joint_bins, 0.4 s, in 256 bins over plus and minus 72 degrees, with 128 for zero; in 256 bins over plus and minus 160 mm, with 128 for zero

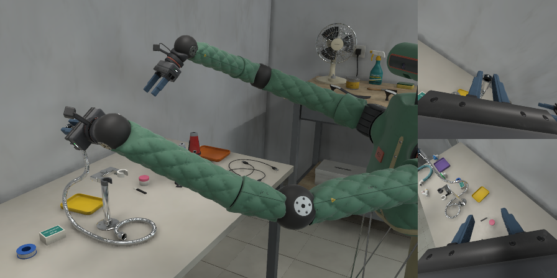R joints 108 42 -83 83 -93 67 19, 982 -215 359, 64 31 -70, 43 -90 0, 59. L joints 84 15 -29 41 -92 55 -11, 1197 169 351, 65 -74 -16, -56 -62 55, 21. Torso joints 453. Camera 934 1303 710, -10 -94 -34, -99 11 0

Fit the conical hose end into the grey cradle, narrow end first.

128 128 128 128 128 128 128 137 117 145 120 160 110 124 136 0 127
